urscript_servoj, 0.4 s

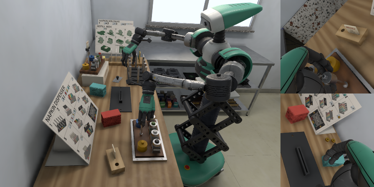R joints 90 52 -73 101 83 -65 8, 558 -135 233, 0 0 -100, 76 65 0, 51, tips 15 13 124, 24 80 125, 6 80 125, -10 40 66, -22 39 59. L joints 107 56 -110 105 63 -101 129, 502 332 129, 0 1 -100, -18 -98 -1, 22, tips 15 -28 125, 24 -66 126, 6 -65 126, -10 -40 66, -21 -39 60. Torso joints 239. Base. Camera 611 1064 751, -10 -84 -53, -99 8 7
servoj([1.5761, 0.9035, -1.2699, 1.7556, 1.4433, -1.1377, 0.1375]) # right
rq_move(118) # right
set_thumb([0.015, 0.013, 0.124]) # right
set_index([0.024, 0.080, 0.125]) # right
set_middle([0.006, 0.080, 0.125]) # right
set_ring([-0.010, 0.040, 0.066]) # right
set_little([-0.022, 0.039, 0.059]) # right
servoj([1.8679, 0.9773, -1.9229, 1.8358, 1.0953, -1.7551, 2.2443]) # left
rq_move(195) # left
set_thumb([0.015, -0.028, 0.125]) # left
set_index([0.024, -0.066, 0.126]) # left
set_middle([0.006, -0.065, 0.126]) # left
set_ring([-0.010, -0.040, 0.066]) # left
set_little([-0.021, -0.039, 0.060]) # left
set_torso([0.239])
set_base([0.000, 0.000, 0.0000])

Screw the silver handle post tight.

servoj([1.5782, 0.9053, -1.2683, 1.7577, 1.4447, -1.1395, 0.1379]) # right
rq_move(119) # right
servoj([1.8837, 0.9880, -1.9329, 1.8488, 1.0974, -1.7410, 2.2244]) # left
rq_move(241) # left
set_thumb([0.016, -0.037, 0.122]) # left
set_index([0.024, -0.060, 0.125]) # left
set_middle([0.006, -0.060, 0.124]) # left
set_ring([-0.010, -0.040, 0.065]) # left
set_little([-0.021, -0.039, 0.059]) # left
set_torso([0.238])
set_base([0.000, 0.000, 0.0001])
